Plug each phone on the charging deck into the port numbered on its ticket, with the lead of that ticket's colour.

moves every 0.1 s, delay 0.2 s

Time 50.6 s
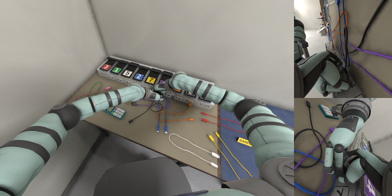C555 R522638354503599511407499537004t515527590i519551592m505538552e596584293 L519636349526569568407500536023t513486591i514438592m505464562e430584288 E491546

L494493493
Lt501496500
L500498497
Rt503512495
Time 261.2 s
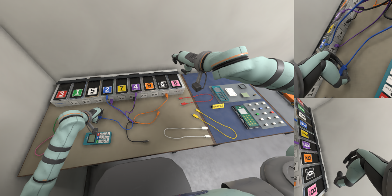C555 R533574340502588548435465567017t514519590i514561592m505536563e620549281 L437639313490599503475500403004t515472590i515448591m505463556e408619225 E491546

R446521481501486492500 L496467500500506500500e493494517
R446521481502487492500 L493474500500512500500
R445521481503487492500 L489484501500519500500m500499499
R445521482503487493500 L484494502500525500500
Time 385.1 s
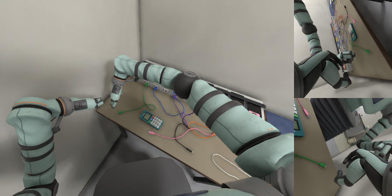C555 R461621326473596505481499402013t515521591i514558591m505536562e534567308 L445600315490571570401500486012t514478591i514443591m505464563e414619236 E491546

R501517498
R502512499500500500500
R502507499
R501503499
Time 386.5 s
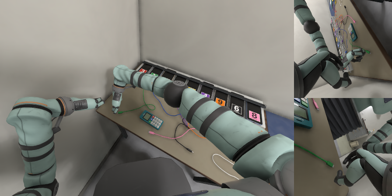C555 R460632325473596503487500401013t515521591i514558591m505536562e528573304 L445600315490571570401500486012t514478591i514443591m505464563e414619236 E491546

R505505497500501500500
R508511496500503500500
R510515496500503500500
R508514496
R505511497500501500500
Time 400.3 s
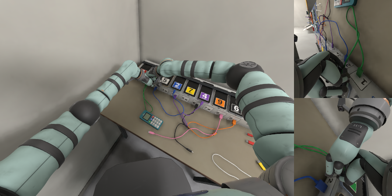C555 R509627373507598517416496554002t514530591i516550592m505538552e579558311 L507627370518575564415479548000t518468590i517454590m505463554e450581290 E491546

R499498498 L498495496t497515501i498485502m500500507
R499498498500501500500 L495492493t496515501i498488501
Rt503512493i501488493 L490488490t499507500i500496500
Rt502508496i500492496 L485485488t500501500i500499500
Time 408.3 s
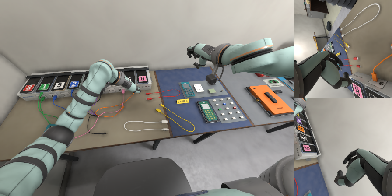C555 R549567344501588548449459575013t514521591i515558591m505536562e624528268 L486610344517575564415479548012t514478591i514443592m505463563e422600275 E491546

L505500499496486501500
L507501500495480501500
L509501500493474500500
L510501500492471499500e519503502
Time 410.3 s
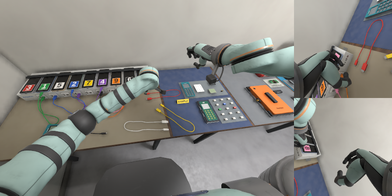C555 R549567344501588548449459575013t514521591i515558591m505536562e624528268 L502618346483599498491497400012t514478591i514443592m505463563e444590285 E491546

L502517499502488497500
L500521499501494498500
L499520498
L499518498e498501500
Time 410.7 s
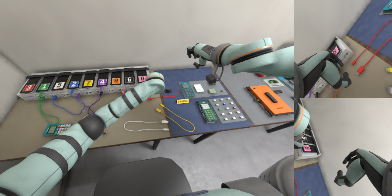C555 R549567344501588548449459575013t514521591i515558591m505536562e624528268 L504624346489599498517499401012t514478591i514443592m505463563e451593282 E491546

L499513499501500500500
L499507499
L499503499500500500500
hold
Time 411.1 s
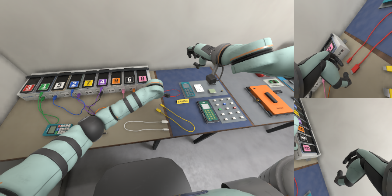C555 R549567344501588548449459575013t514521591i515558591m505536562e624528268 L504632346490599499518500402012t514478591i514443592m505463563e451595281 E491546

hold
hold
L502503500
L504508501e503492505
L507513503e504488508
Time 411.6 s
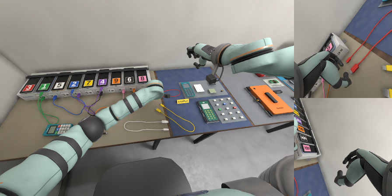C555 R549567344501588548449459575013t514521591i515558591m505536562e624528268 L504633346489599498518500402012t514478591i514443592m505463563e451595281 E491546

L507516504e507488507
L504516502500501500500e506492505
L502512500e504494503
L500508499e502496502
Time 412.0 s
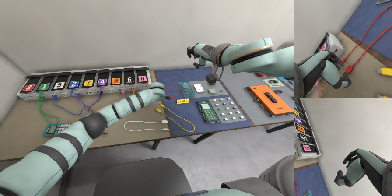C555 R549567344501588548449459575013t514521591i515558591m505536562e624528268 L507639347489599498518500402012t514478591i514443592m505463563e453591283 E491546

L499504499e501496502
L499502499
hold
Li499499501
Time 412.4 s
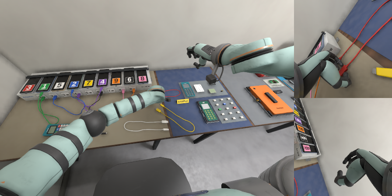C555 R549567344501588548449459575013t514521591i515558591m505536562e624528268 L508643348489599499517501401012t514478591i515443591m505463563e454589285 E491546

hold
Lt501497500i500502501
Lt501495500i500504501
hold
Li500504501
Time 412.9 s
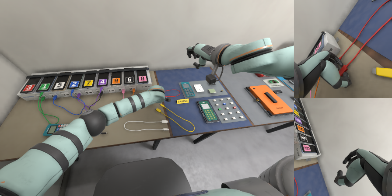C555 R549567344501588548449459575013t514521591i515558591m505536562e624528269 L508643348489599499517501401012t514478590i514444591m505463563e454589285 E491546

Li500504501
L500501497t500498500i500504501
Li501505501
Lt500498500
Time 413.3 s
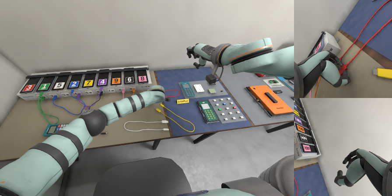C555 R549567344501588548449459575013t514521591i515558591m505536562e624528268 L508643348489599499517501401007t515474590i515446591m505463563e454589285 E491546

Lt500501499i500501499
Lt500498498i500504498m500500498
Lt501495497i501506497m500500497
Li501507498
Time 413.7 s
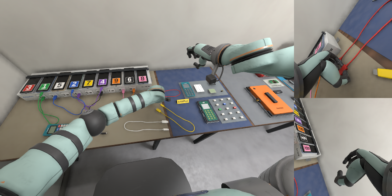C555 R549567344501588548449459575013t514521591i515558591m505536562e624528268 L508643348489599499517501401006t515473590i515446591m505463563e454589285 E491546

Lt501494498m500500497
L499499497m500500497
L499497497
L499492498i501507498m500500497
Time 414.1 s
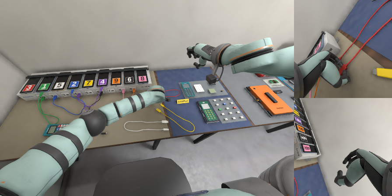C555 R549567344501588548449459575013t514521591i515558591m505536562e624528268 L508644348489599499517501401005t515472590i515447590m505463559e454589285 E491546

L499486498t500494497
L498478497
L496472496t500493497i501507497m500500498
L496466495e492494505
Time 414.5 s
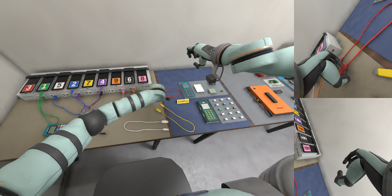C555 R549567344501588548449459575013t514521591i515558591m505536562e624528268 L508640347489599498517500401004t515473590i515448591m506463556e453589285 E491546

L496461494e493492506
L495458494t501493497m500499498
L494458493
L492459490
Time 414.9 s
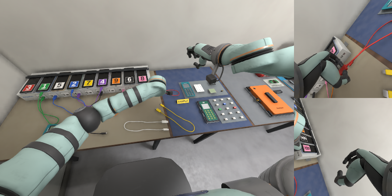C555 R549567344501588548449459575013t514521591i515558591m505536562e624528268 L506624346490599499517500401004t515473590i515448591m506463554e449587287 E491546

L490461488e492492505
L486462483e483483510
L483463479e476476513
L481468477e473472513
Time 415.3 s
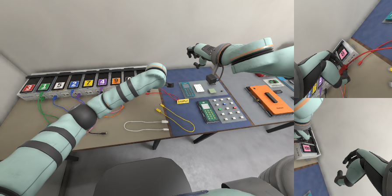C555 R549567344501588548449459575013t514521591i515558591m505536562e624528268 L503607342490599499517500401005t515473590i515448591m506462553e446585288 E491546

L482473478e473467512
L486481483e479470509
L491488489e487479505
L495494494e494489503
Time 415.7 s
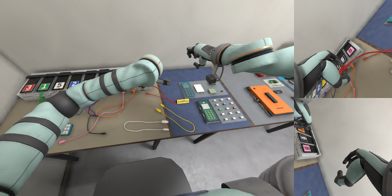C555 R549567344501588548449459575013t514521591i515558591m505536562e624528268 L495595333490599500517501401005t515473590i515448591m506462553e435574294 E491546

L498497497
hold
hold
hold
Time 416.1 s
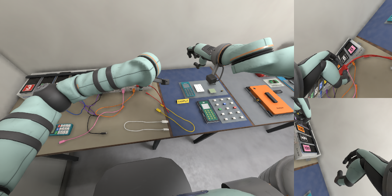C555 R549567344501588548449459575013t514521591i515558591m505536562e624528268 L494593331489599499517500401005t515473590i515448591m506462553e431567295 E491546

hold
hold
hold
hold
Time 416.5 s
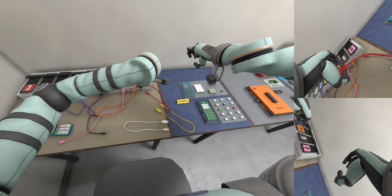C555 R549567344501588548449459575013t514521591i515558591m505536562e624528268 L494593331489599498517500401005t515473590i515448591m506462553e431567295 E491546

hold
hold
hold
L500494498500504501500e498495501
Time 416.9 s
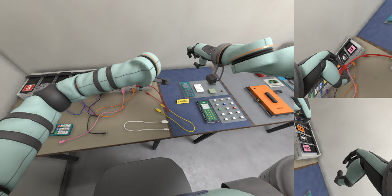C555 R549567344501588548449459575013t514521591i515558591m505536562e624528268 L494593331489599498517500401005t515473590i515448591m506462553e431567295 E491546

L500489496500509502500e495489502
L500482494500515503500
L500476493500521505500
L500470492500527507500
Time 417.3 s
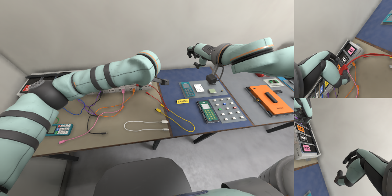C555 R549567344501588548449459575013t514521591i515558591m505536562e624528268 L494590330487599499508500400005t515473590i515448591m506462553e430565296 E491546

L501466491501531508500
L501465490502532508500e498502499
L500465490504532507500e500504499
L500465489505532507500e500503499
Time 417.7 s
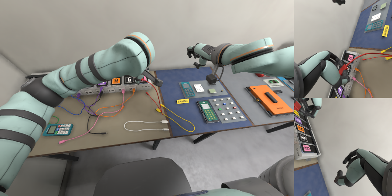C555 R549567344501588548449459575013t514521591i515558591m505536562e624528268 L494577327478597508466500406005t515473590i515448591m506462553e427562296 E491546

L499465489505532507500e502501500
L499466490507532507500
L500468490509531507500
L500468490510531506500e506502501
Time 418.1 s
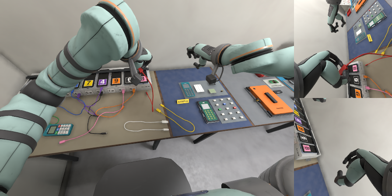C555 R549567344501588548449459575013t514521591i515558591m505536562e624528268 L494562324476593527426501433005t515473590i515448591m506462553e427563296 E491546

L499468490511530505500e508504501
L498469491512529504500e508505500
L498469491513529503500e509505500
L497470491513530502500e510505500
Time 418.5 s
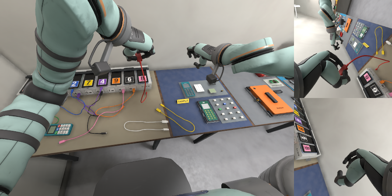C555 R549567344501588548449459575013t514521591i515558591m505536562e624528268 L495548321487585550404501474005t515473590i515448591m506462553e429563296 E491546

L497471492513529500500e511504501
L497473493512526499500e511503501
L498477495510522498500
L498483495507516498500
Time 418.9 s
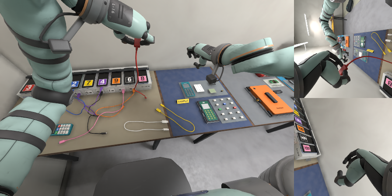C555 R549567344501588548449459575013t514521591i515558591m505536562e624528268 L495535318513574566402501518005t515473590i515448591m506462553e433564296 E491546

L498489496504510499500e499498500
Le498498500
L499497499501501500500
hold
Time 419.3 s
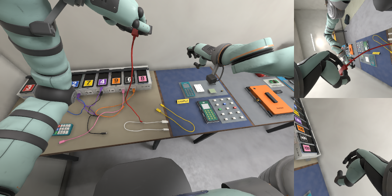C555 R549567344501588548449459575013t514521591i515558591m505536562e624528268 L495529317529567568408500539005t515473590i515448591m506462553e435564297 E491546

hold
hold
hold
hold
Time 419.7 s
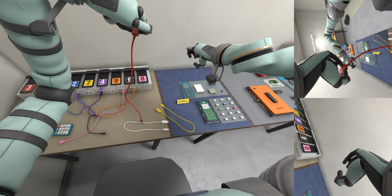C555 R549567344501588548449459575013t514521591i515558591m505536562e624528268 L495528317529567569408500539005t515473590i515448591m506462553e435563297 E491546

hold
hold
hold
L499498500
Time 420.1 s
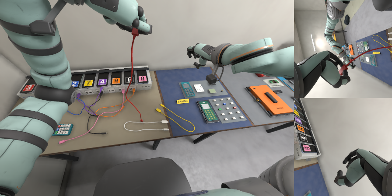C555 R549567344501588548449459575013t514521591i515558591m505536562e624528268 L495529317529567569408500539005t515473590i515448591m506462553e435563297 E491546

L500498501
L501497504
L501496507
L502495509
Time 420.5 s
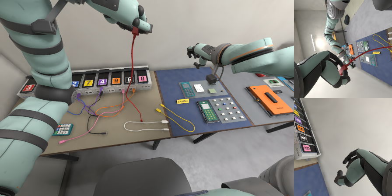C555 R549567344501588548449459575013t514521591i515558591m505536562e624528268 L495528318529567569408500539005t515473590i515448591m506462553e435563297 E491546

L502495511e502496501
L502495512e500495501
L502495512e501495501
L502495511e501496501
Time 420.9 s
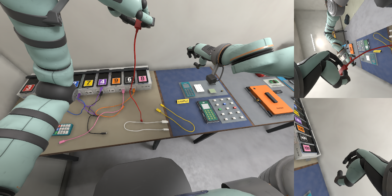C555 R549567344501588548449459575013t514521591i515558591m505536562e624528268 L497527323529567568408500539005t515473590i515448591m506462553e437562297 E491546

L501497510e500497500
L499500509500500500500e498500500
L496504508499500500500e496503499
L494509506
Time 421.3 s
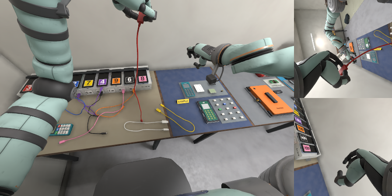C555 R549567344501588548449459575013t514521591i515558591m505536562e624528268 L498526329529567568408500539005t515473590i515448591m506462553e437559297 E491546

L492513505498499500500
L490516503497499501500
L490518502497500502500
L490522500496500502500
